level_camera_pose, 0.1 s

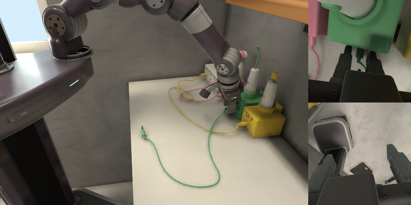R -305 215 106, 0 100 0, -38 0 -92, 94. L 266 435 660, 25 92 31, 12 29 -95, 28. Base. Camera 477, -2 52 85, 100 4 0
R424554277500600500462500408094 L566609415525592531512529405028 B500500500

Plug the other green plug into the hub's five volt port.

hold
